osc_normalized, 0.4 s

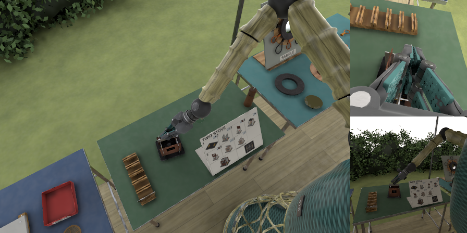R 732 -129 148, 54 51 -67, 69 -73 0, 1. Base. Camera 438 225 1042, 29 -45 -85, -89 -44 -7

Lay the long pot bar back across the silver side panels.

[0.000, -0.003, -0.010, 0.000, 0.000, 0.000, 1.00, 0.000, 0.000, 0.000]
